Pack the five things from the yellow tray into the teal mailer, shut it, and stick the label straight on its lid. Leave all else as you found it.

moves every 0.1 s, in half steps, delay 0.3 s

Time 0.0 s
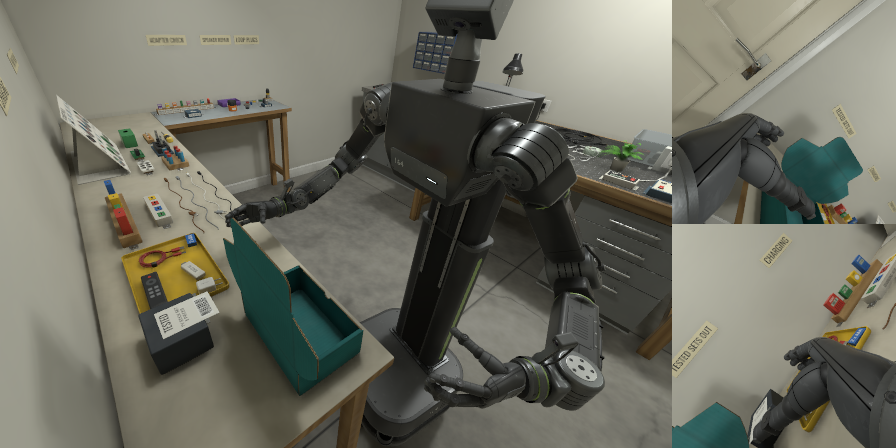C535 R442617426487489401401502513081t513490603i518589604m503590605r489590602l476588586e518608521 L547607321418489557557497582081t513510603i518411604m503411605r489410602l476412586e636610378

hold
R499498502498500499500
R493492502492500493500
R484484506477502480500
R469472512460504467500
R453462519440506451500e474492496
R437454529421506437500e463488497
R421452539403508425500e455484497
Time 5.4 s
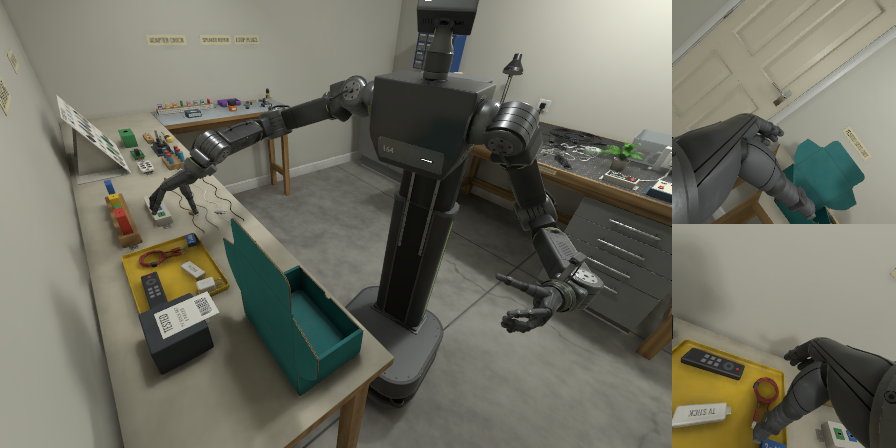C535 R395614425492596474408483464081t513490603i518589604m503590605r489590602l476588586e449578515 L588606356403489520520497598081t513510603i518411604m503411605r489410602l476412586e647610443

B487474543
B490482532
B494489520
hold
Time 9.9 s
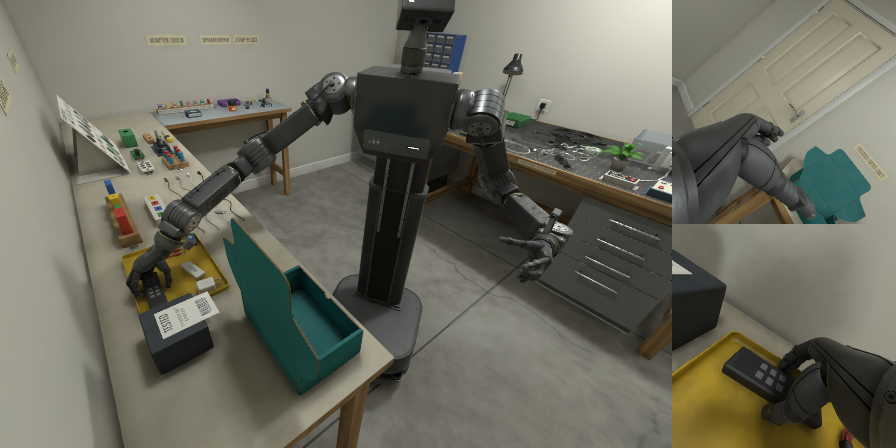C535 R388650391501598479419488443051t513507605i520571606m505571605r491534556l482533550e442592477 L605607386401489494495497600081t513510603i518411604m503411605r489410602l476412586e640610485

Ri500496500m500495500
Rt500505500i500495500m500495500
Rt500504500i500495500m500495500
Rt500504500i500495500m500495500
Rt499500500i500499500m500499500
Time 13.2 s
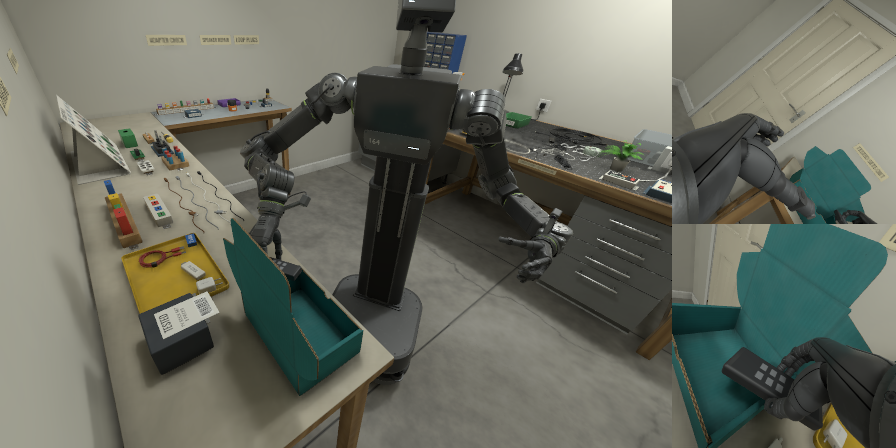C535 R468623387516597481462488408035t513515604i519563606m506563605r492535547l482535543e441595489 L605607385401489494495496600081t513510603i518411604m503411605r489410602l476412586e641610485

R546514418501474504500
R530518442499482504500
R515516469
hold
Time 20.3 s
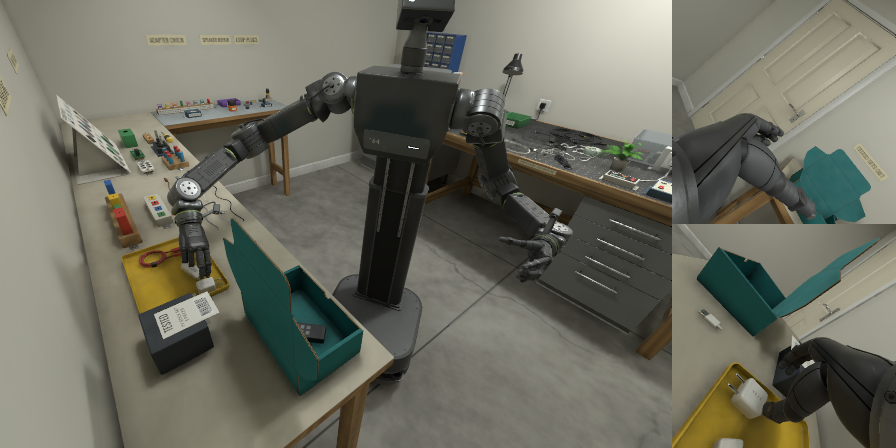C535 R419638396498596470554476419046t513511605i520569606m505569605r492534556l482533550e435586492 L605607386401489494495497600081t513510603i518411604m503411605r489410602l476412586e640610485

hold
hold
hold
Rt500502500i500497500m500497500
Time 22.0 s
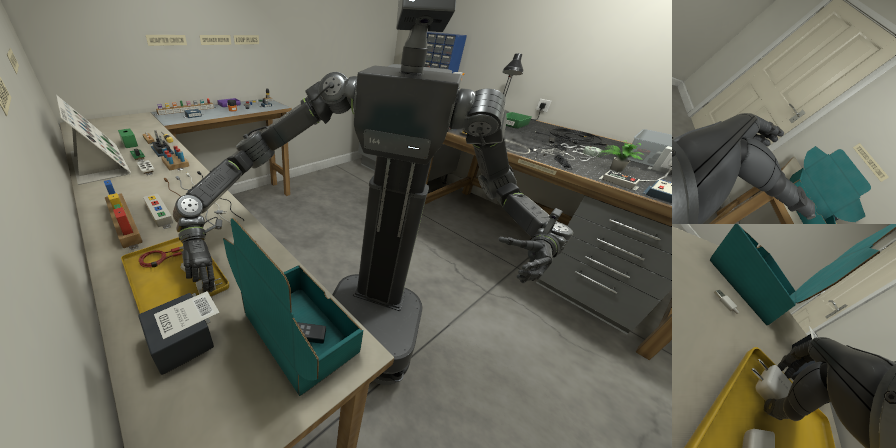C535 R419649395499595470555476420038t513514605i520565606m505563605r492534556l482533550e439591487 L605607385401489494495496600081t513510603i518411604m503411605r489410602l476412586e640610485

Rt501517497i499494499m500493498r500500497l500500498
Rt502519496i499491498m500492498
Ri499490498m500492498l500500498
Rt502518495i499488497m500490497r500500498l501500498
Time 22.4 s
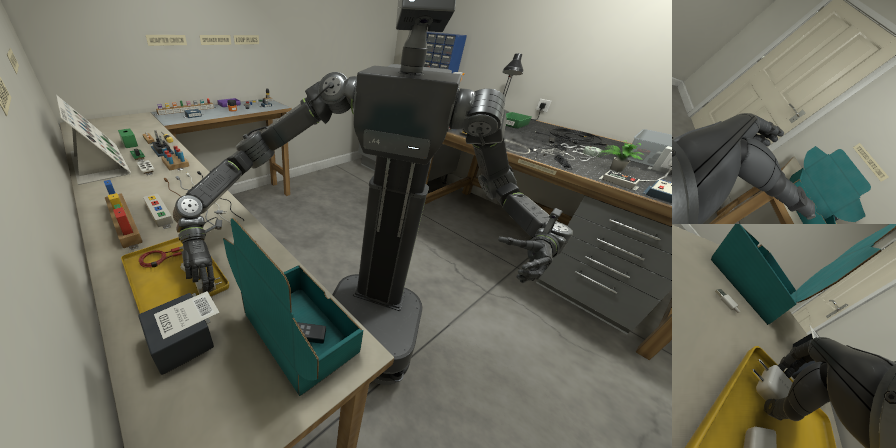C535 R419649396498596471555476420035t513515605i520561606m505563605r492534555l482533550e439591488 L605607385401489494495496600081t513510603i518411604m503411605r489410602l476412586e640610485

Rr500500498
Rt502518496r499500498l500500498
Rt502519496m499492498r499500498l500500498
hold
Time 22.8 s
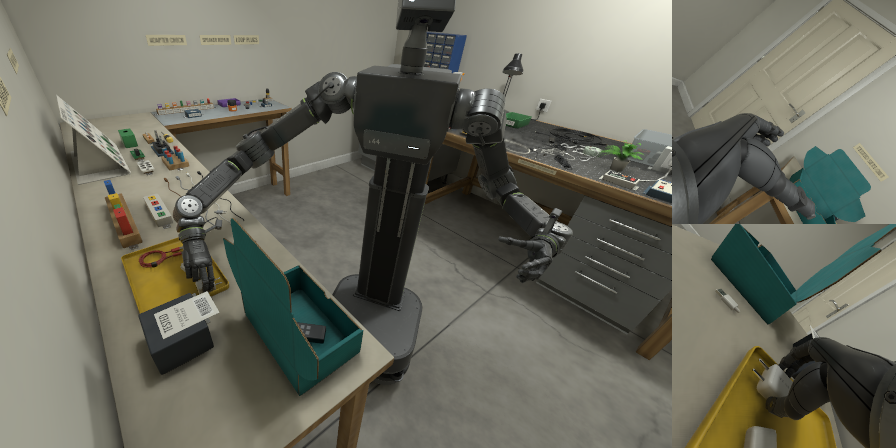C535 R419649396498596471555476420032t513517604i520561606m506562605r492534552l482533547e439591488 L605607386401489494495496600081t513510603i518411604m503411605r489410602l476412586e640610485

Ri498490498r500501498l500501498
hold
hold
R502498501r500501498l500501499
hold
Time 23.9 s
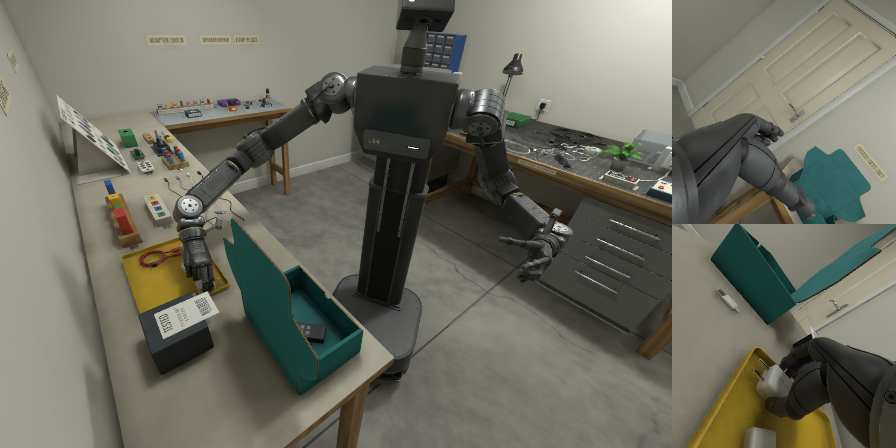C535 R419648395498596471555476420032t513516604i519561605m505561605r492535547l482535543e438591488 L605607385401489494495496600081t513510603i518411604m503411605r489410602l476412586e640610485

R565402528505486497500
R590418542504486499500
R607434547500486500500
R618446537498490499500
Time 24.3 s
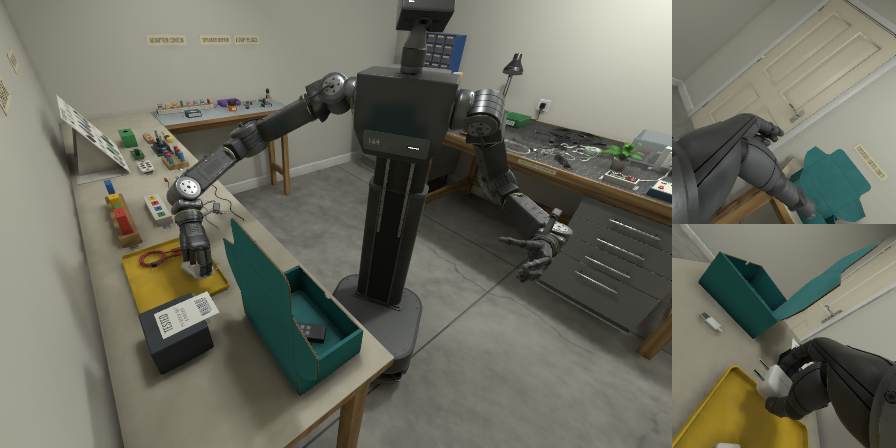C535 R421633396499596472556477421032t513516604i519561605m505561605r492535547l482535543e433583493 L605607386401489494495497600081t513510603i518411604m503411605r489410602l476412586e641610485

R623454520496492499500e489470528
R624466489496494499500
R621476459496494499500
R612486431496496499500
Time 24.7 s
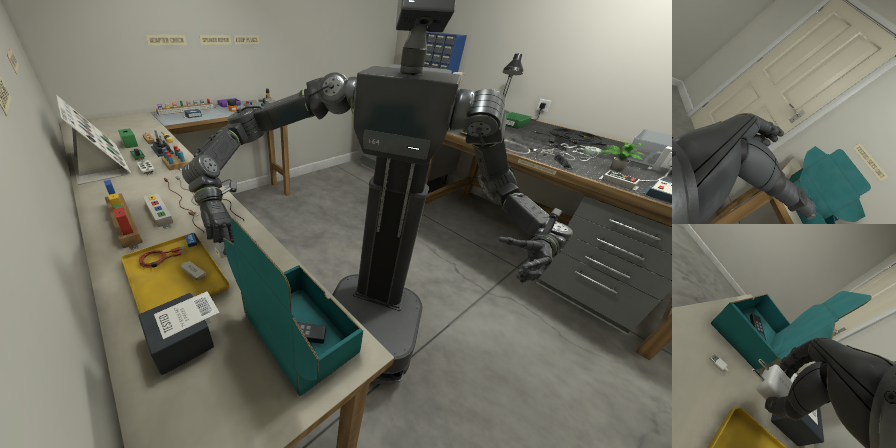C535 R437621402500596473562479425032t513516604i519561605m505561605r492535547l482535543e430576503 L605606386401489494495497600081t513510603i518411604m503411605r489410602l476412586e640610485

R602492411
R591498400
R582502393
R577508389498500499500
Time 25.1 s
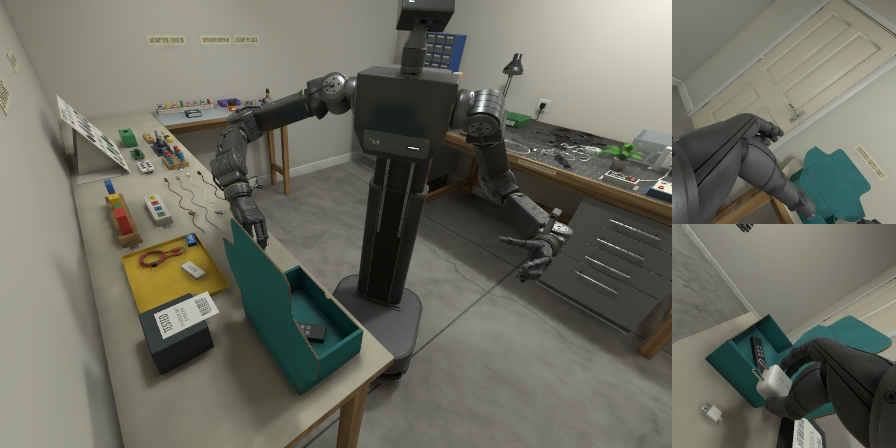C535 R457617397501596471564477427032t513516604i519561605m505561605r492535547l482535543e430577498 L605607386401489494495497600081t513510603i518411604m503411605r489410602l476412586e641610485

R574512386
R568516385
R566518384498502499500
R561522387
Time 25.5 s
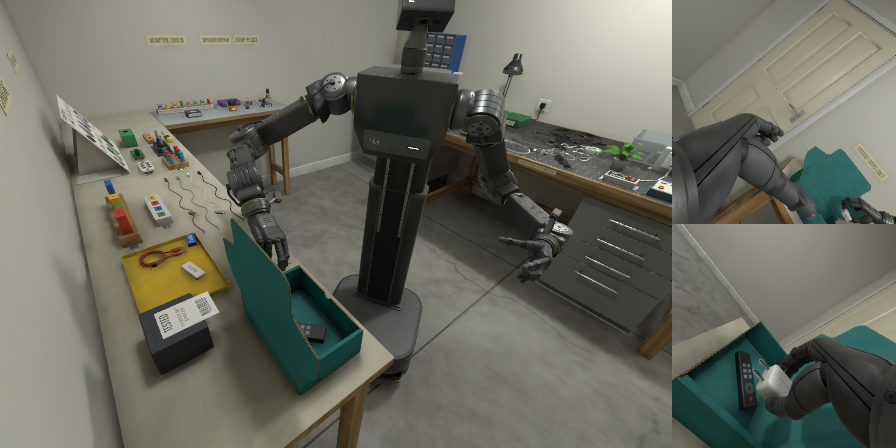C535 R471617379502596471564477427032t513516604i519561605m505561605r492535547l482535543e437585480 L605607385401489494495496600081t513510603i518411604m503411605r489410602l476412586e641610485

R554526395500502500500
R541530418
R527528443
R513522470
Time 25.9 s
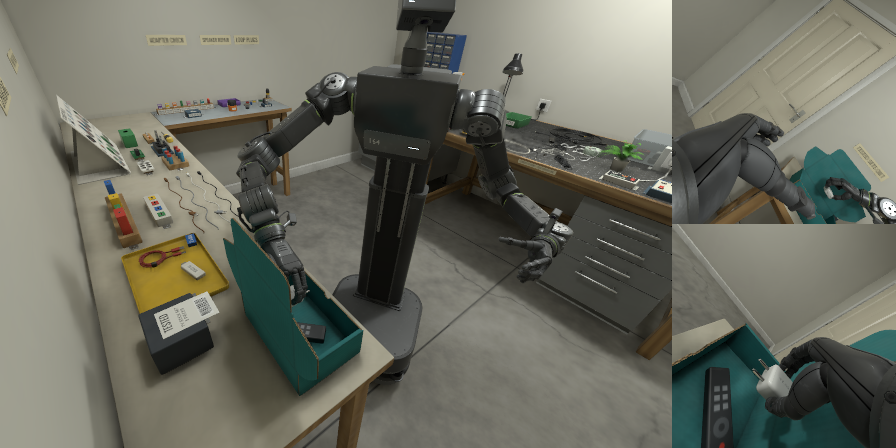C535 R482620359502596471564476427032t513516604i519561605m505561605r492535547l482535543e449588460 L605607385401489494495496600081t513510603i518411604m503411605r489410602l476412586e641610485

hold
hold
R499500502
hold
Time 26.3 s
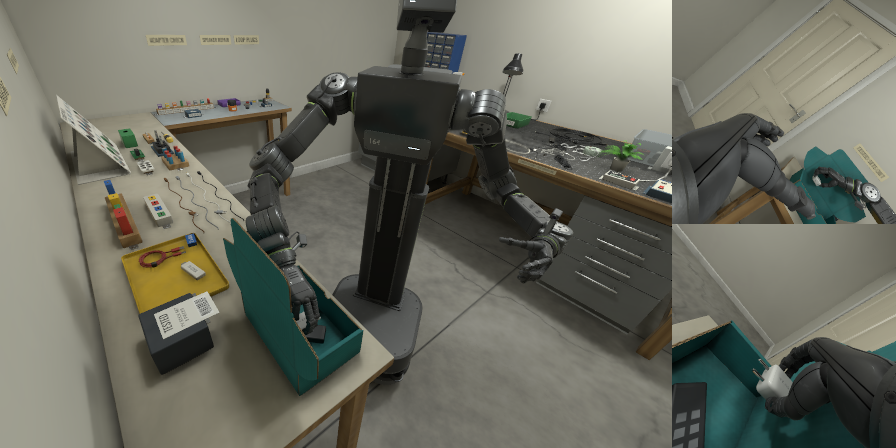C535 R488625348502596471564477427032t513516604i519561605m505561605r492535547l482535543e459587449 L605607385401489494495496600081t513510603i518411604m503411605r489410602l476412586e640610485

hold
R499520502
R499542502
R498570501
R498586501
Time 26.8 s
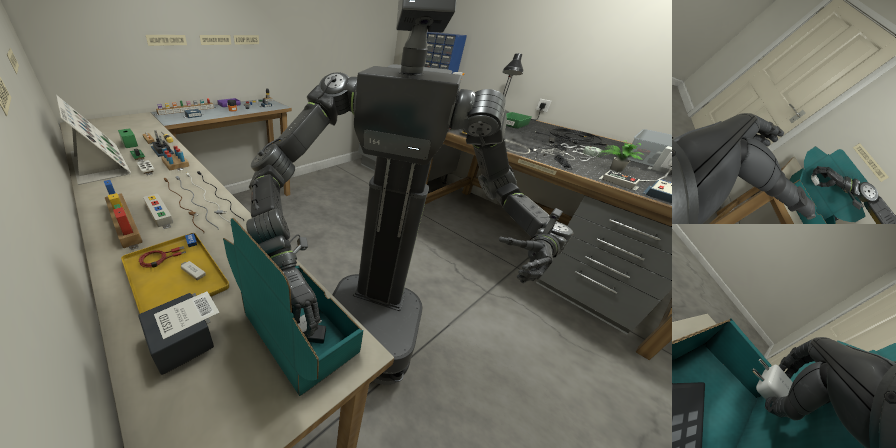C535 R488626347502596471564476427032t513516604i519561605m505561605r492535547l482535543e459587449 L605607385401489494495496600081t513510603i518411604m503411605r489410602l476412586e640610485

R499588502500502500500
R499580502
R499562502
R499546504
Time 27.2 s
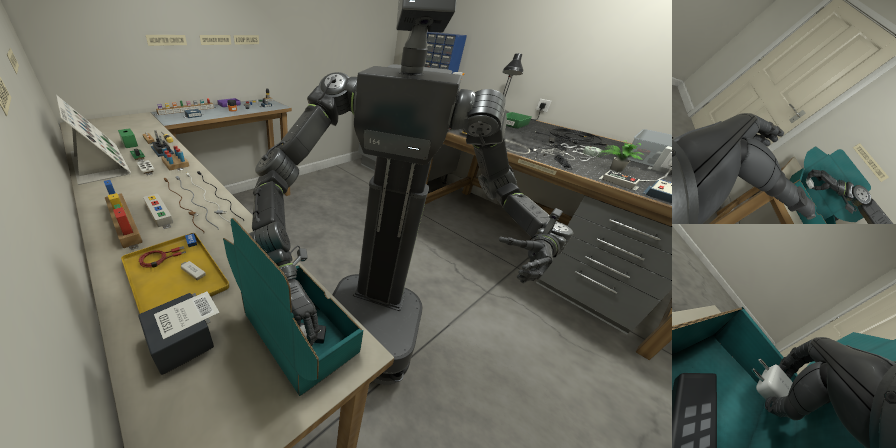C535 R487635347502596471564476427032t513516604i519561605m505561605r492535547l482535543e463591449 L605607385401489494495496600081t513510603i518411604m503411605r489410602l476412586e641610485

R499526502
hold
hold
R499500504
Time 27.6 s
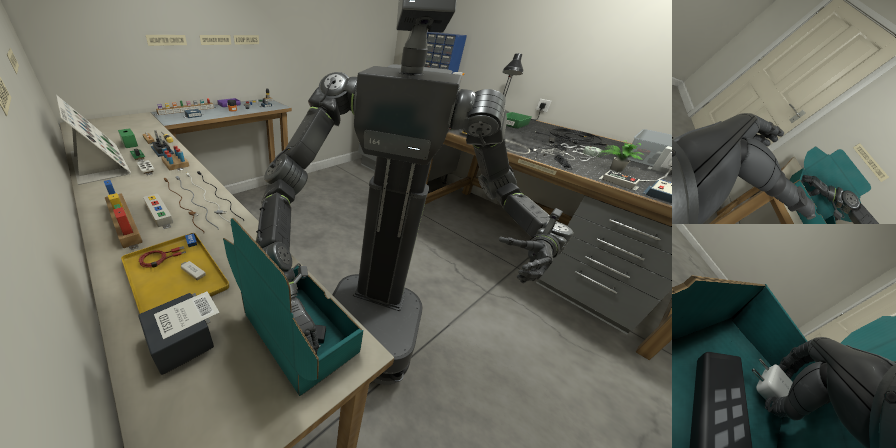C535 R487647347502596471563476426032t513516605i519561605m505561605r492535547l482535543e468594448 L605607385401489494495496600081t513510603i518411604m503411605r489410602l476412586e641610485

hold
Rt501519496i500489498r500501500
hold
hold
hold
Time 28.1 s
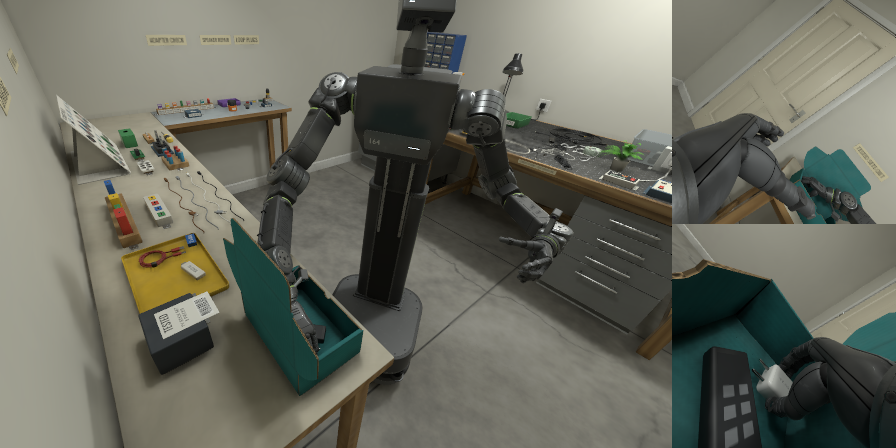C535 R487649347502596471563476426032t513516605i519561605m505561605r492535547l482535543e469594447 L605607385401489494495496600081t513510603i518411604m503411605r489410602l476412586e640610485

hold
Rt501510498i499495499m500496499
Rt501500500i499500500m500499500
Rt500499500i500501500m500501500
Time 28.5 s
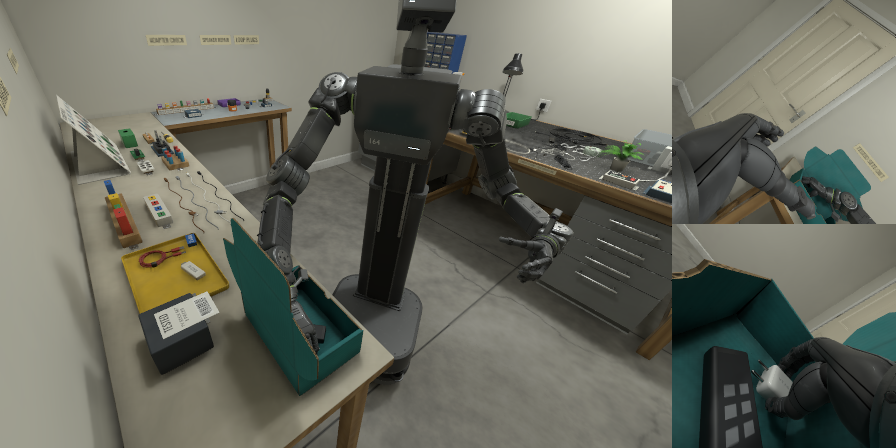C535 R487649347501596471563476426032t512516605i521560606m505561605r492536547l482535543e469594447 L605607385401489494495496600081t513510603i518411604m503411605r489410602l476412586e640610485

R499498504t500499500i500502500m500502500
Rt500499500i501502500m500503500
Rt500498500i500503500m500503500
Rt500494500i500507500m500506500r500498502l500499503
R499498502t500496500r500499503
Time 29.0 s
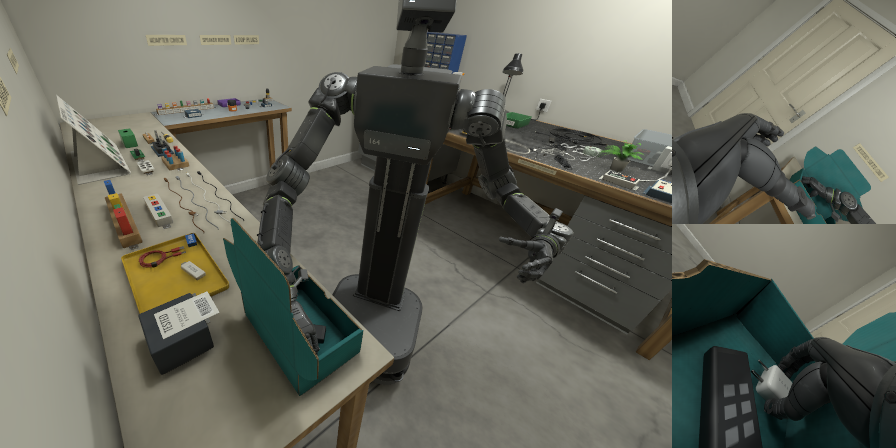C535 R487649347501596471563476426036t513514605i520562606m505563605r492536547l482535543e469594447 L605607385401489494495496600081t513510603i518411604m503411605r489410602l476412586e641610485

Rr500498506l500499505
Ri499501500
R499484502r500500503
R499462504r500500502l500500501e475486505
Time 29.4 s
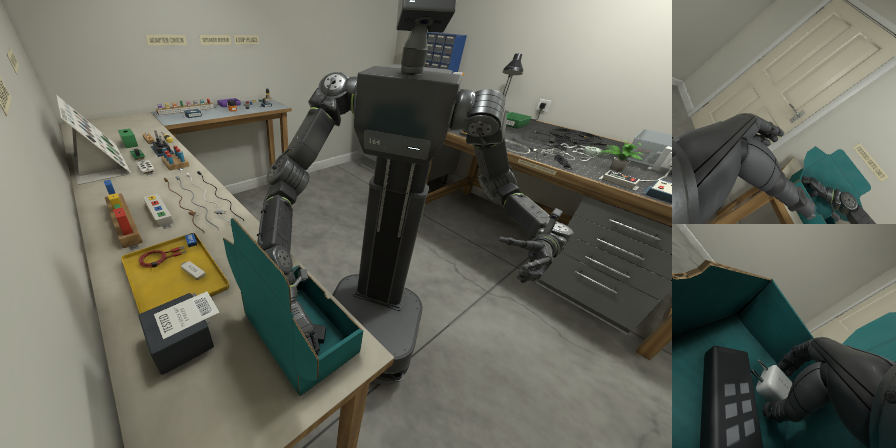C535 R487649347501596471563476426046t512510605i521568606m505568605r492535549l482534545e469594447 L605607385401489494495496600081t513510603i518411604m503411605r489410602l476412586e641610485

R495430509r500500502l500500501
R492402521500504500500
R481390542500512500500l501499501
R469398570501520502500l501499501
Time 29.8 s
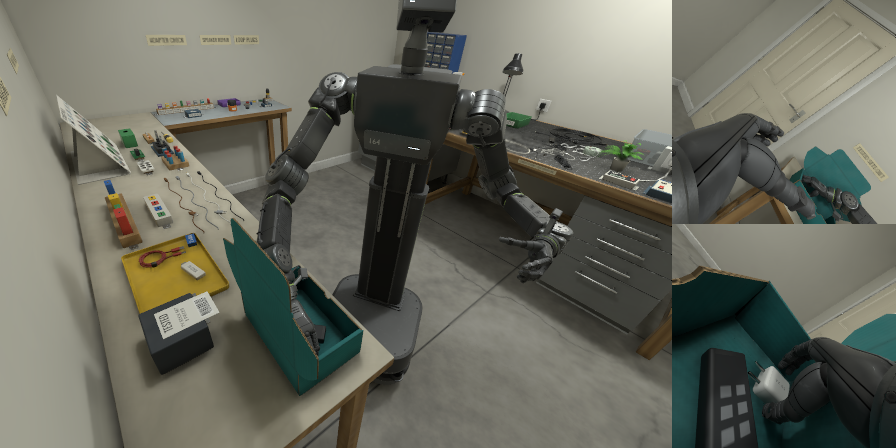C535 R487647347501596471563476426048t512509605i520569606m505569605r492534554l482534548e468594448 L605607385401489494495496600081t513510603i518411604m503411605r489410602l476412586e640610485

R457418596503528503500
R449440614503534503500
R442456623503536503500
R437468625505538504500
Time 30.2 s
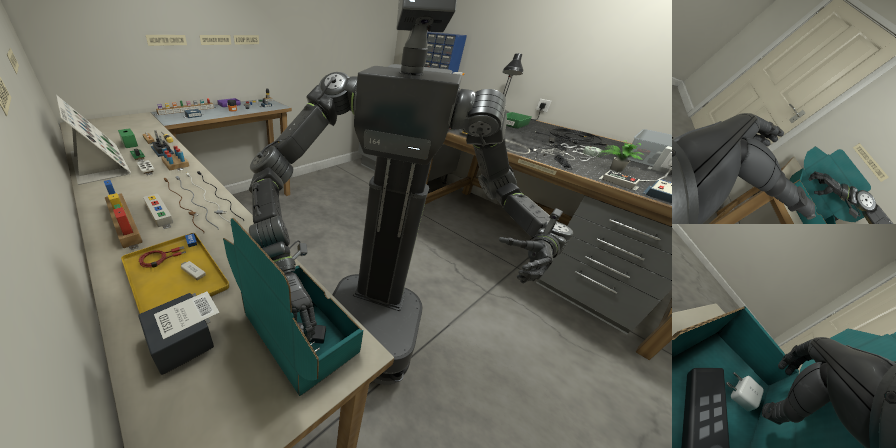C535 R484631352499596471559477423048t512509605i520569606m505569605r492534555l482533550e455590455 L605607385401489494495496600081t513510603i518411604m503411605r489410602l476412586e640610485

R432476624505540504500
R428480622505542504500
R421484618505544504500
R414488614507546504500
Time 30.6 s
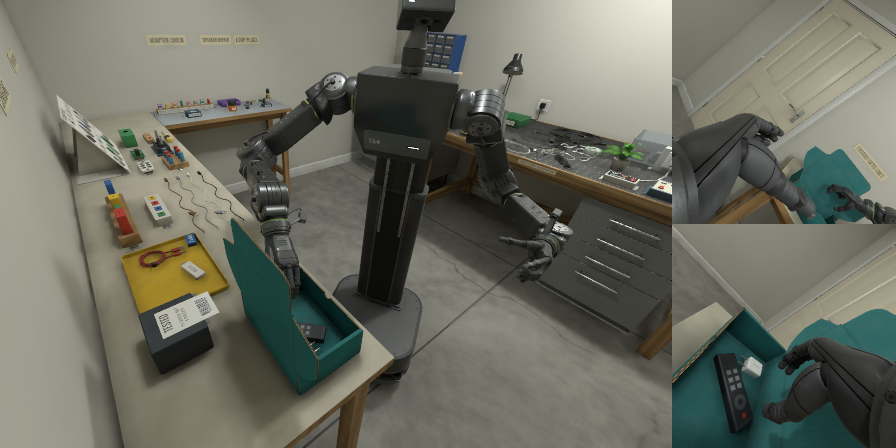C535 R475622372491596473543480412048t512509605i520569606m505569605r492534555l482533550e442589473 L605607386401489494495497600081t513510603i518411604m503411605r489410602l476412586e640610485

R406490605507548504500
R397492592507548504500
R386496574507548504500
R377500555509550505500
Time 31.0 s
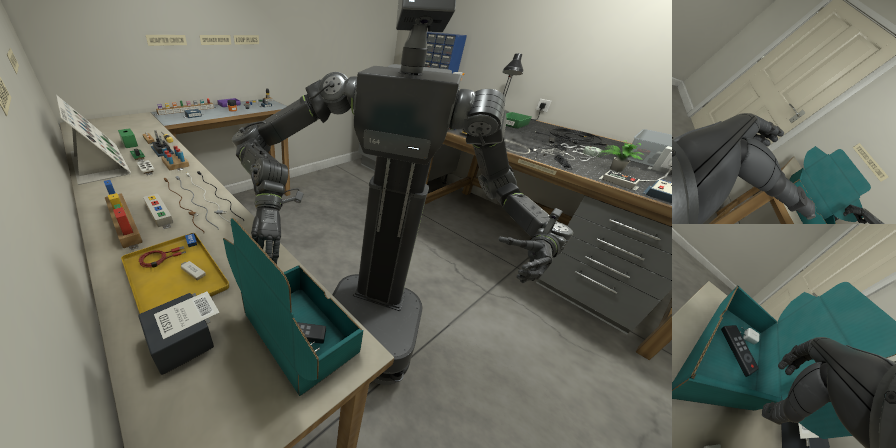C535 R463619392484596479520483404048t512509605i520569606m505569605r492534555l482533550e435586492 L605607386401489494495497600081t513510603i518411604m503411605r489410602l476412586e640610485

R368502536510550503500
R363506519508550502500
R360512508506550500500
R361522502507550498500
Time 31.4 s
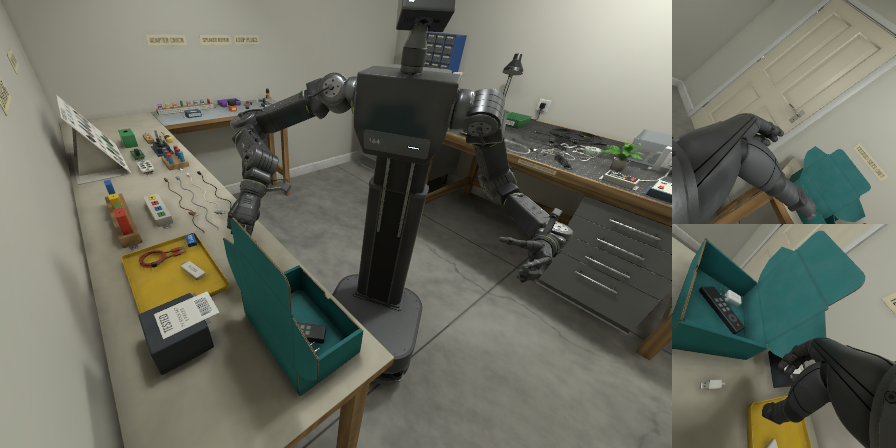C535 R444618405477597488493486401048t512509605i520569606m505569605r492534555l482533550e431579504 L605607386401489494495497600081t513510603i518411604m503411605r489410602l476412586e640610485

R372534503504548493500e502510478
R386548512503546490500e504512480
R414558516500538492500
R445560517500526494500
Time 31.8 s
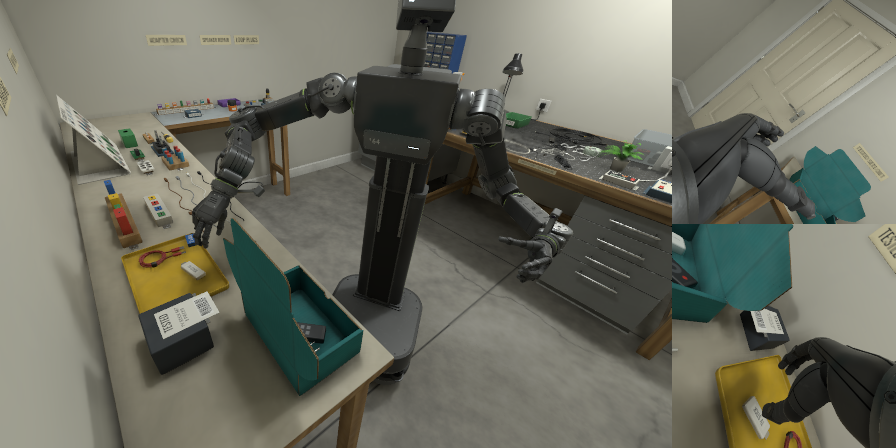C535 R422620408476597499466491407048t512509605i520569606m505569605r492534555l482533550e430577505 L605607386401489494495497600081t513510603i518411604m503411605r489410602l476412586e640610485

R471550512499516496500
hold
R497512503
hold
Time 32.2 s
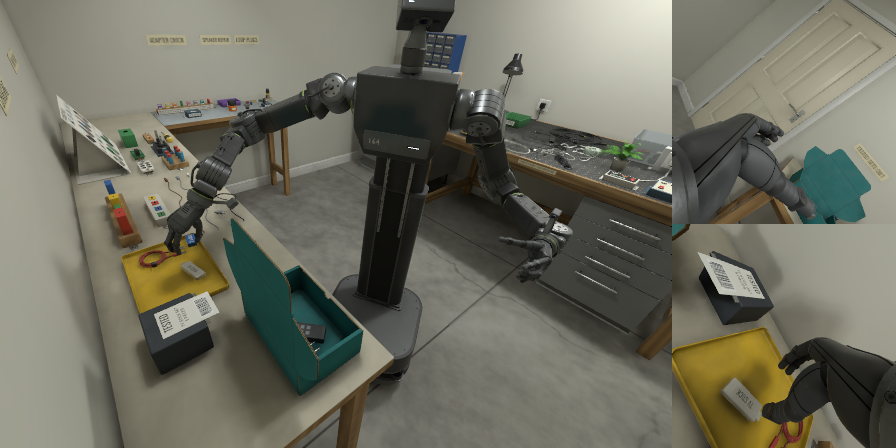C535 R406629410482598505445494417048t512509605i520569606m505569605r492534555l482533550e431579502 L605607385401489494495496600081t513510603i518411604m503411605r489410602l476412586e641610485

hold
hold
hold
hold
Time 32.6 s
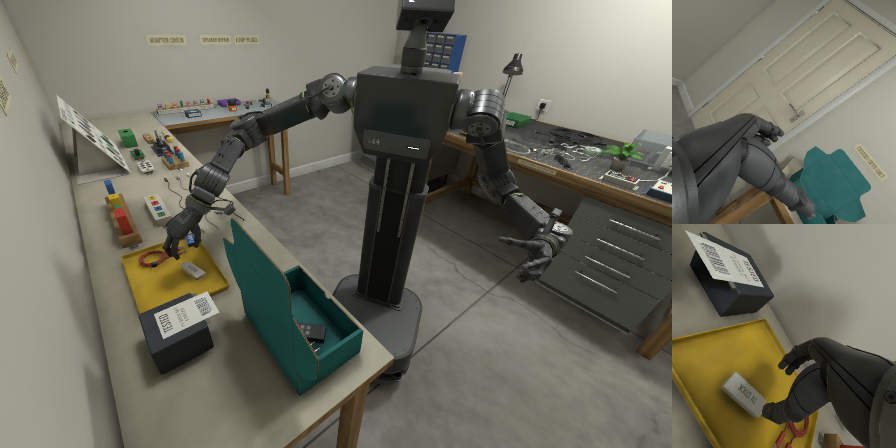C535 R404633411483598506442495419048t512509605i520569606m505569605r492534555l482533550e432581502 L605607385401489494495496600081t513510603i518411604m503411605r489410602l476412586e641610485

R504498501
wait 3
R501524502
R501548502
R501572502
R502580501
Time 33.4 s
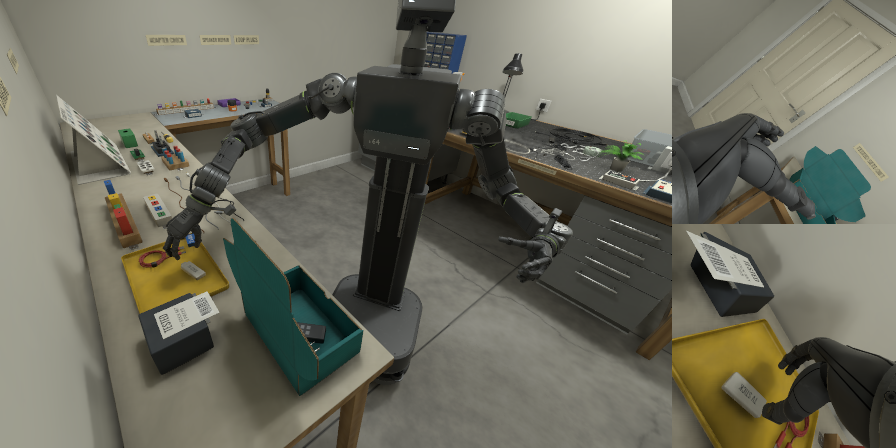C535 R404633411483598506442495419048t512509605i520569606m505569605r492534555l482533550e432581502 L605607385401489494495496600081t513510603i518411604m503411605r489410602l476412586e641610485

R502570501
R504556501
R501532502
hold
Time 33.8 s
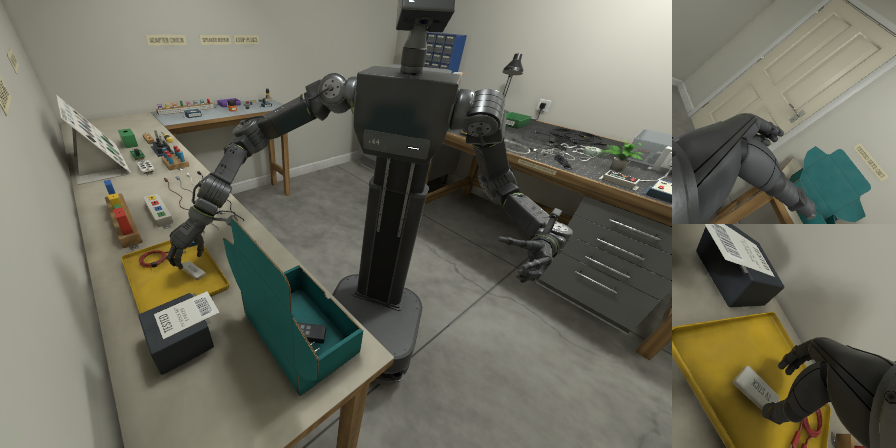C535 R404643411483598506442495419048t512509605i520569606m505569605r492534555l482533550e434585501 L605607385401489494495496600081t513510603i518411604m503411605r489410602l476412586e641610485

hold
hold
hold
Rt500504500i500496500m500495500
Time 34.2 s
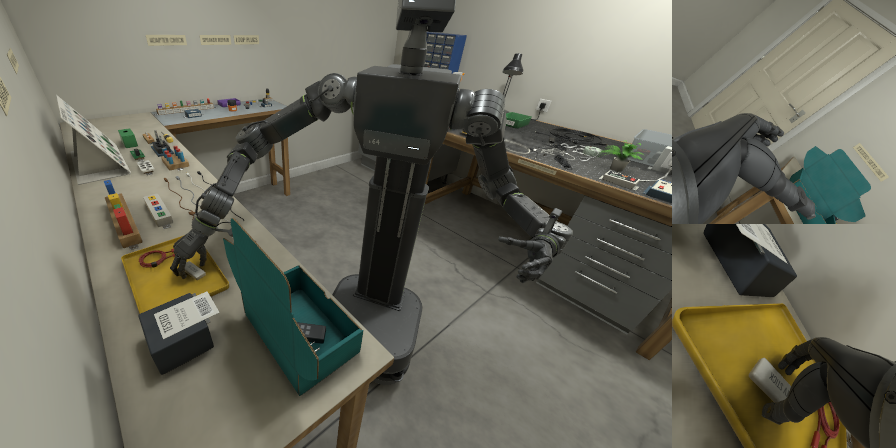C535 R404650411483598506442495419048t512509605i520569606m505569605r492534555l482533550e436589500 L605607386401489494495496600081t513510603i518411604m503411605r489410602l476412586e641610485

hold
Rt500504500i500495500m500495500
Rt500504500i500495500m500495500
Rt500504500i500494500m500495500
Rt500504500i500494500m500495500
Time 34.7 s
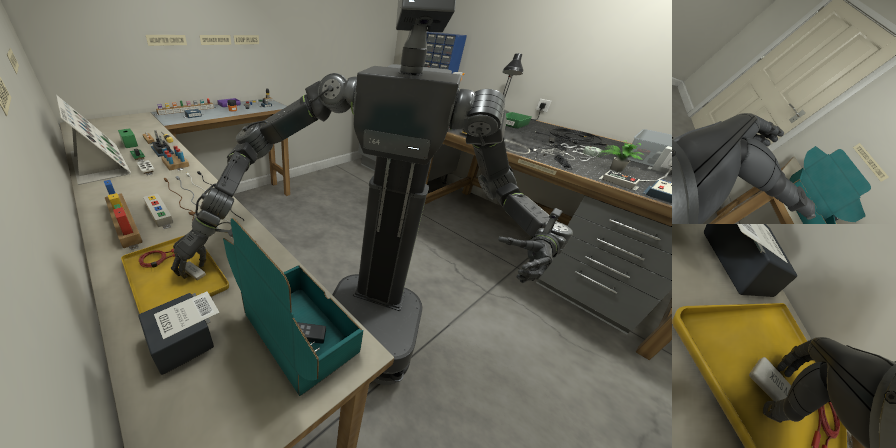C535 R404650411483598506442495419041t512512605i520566606m505565605r492534555l482533550e436589500 L605607385401489494495496600081t513510603i518411604m503411605r489410602l476412586e641610485

Rt500505500i500494500m500495500
Rt500505500i500493500m500495500
Rt500503500i500493500m500495500
Rt500505499i500497499m500499499
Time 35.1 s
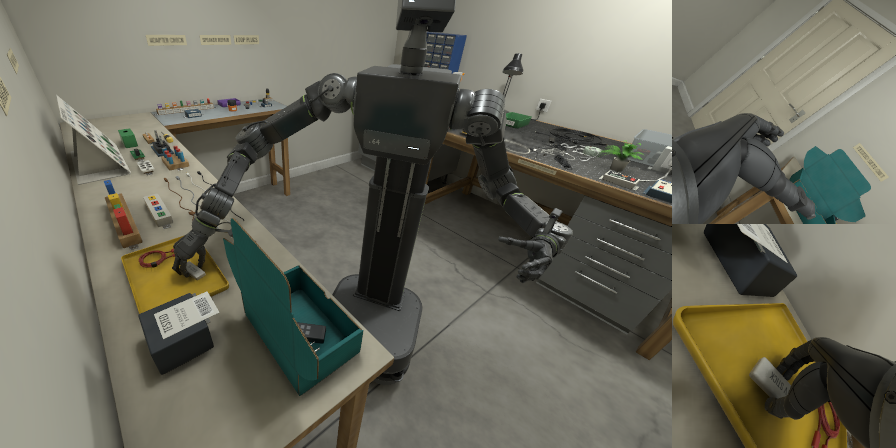C535 R404650411483598506442495419030t512516605i520559606m505559605r492534555l482533550e436589500 L605607385401489494495496600081t513510603i518411604m503411605r489410602l476412586e641610485

Rt501511497i499496498m500497498r500500499l500500499
Rt502518496i499494498m500495498r500500497l500500498
R502488501t502517496i499492498m500493498l501500498
R504466501i499490497l501500498
